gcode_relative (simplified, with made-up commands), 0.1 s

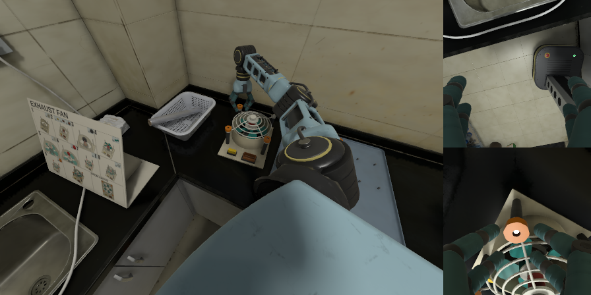R 444 -577 113, -11 10 -99, -65 -76 0, 38, tips 18 -27 131, 19 27 131, -19 23 130, -19 -24 130. L 231 391 296, 0 0 -100, 0 -100 0, 112, tips 19 66 131, 19 -66 131, -19 -66 131, -19 66 131. Base. Head -48 51. Camera 103 -57 565, 42 -46 -78, -74 -67 0

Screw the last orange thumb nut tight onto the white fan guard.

T1 G91 G1 X0.0 Y0.0 Z0.0 A0.0 B0.0 C0.0 S37.2
